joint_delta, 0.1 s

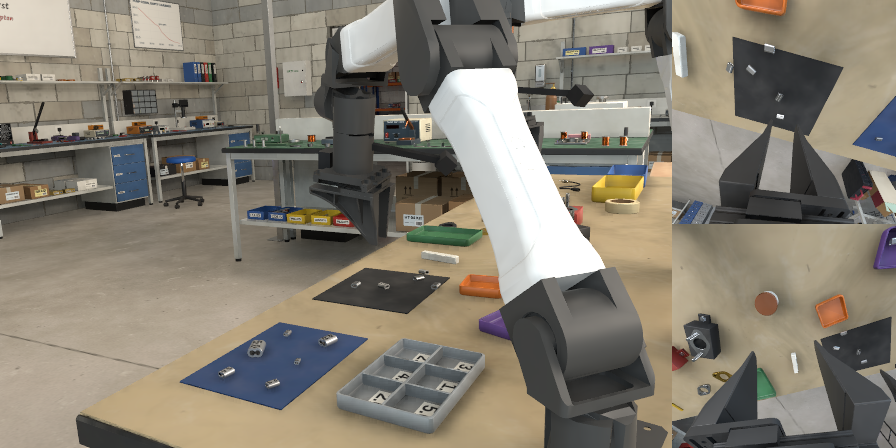R joints 29 12 82 86 92 29, 299 -146 160, 0 -3 -100, 0 100 -3, 75. L joints 30 38 60 71 90 42, 432 50 91, 16 -10 -98, -20 97 -13, 29. Camera -54 705 280, 64 -74 -21, -76 -65 -5

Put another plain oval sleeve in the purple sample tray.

L480567429501500498500
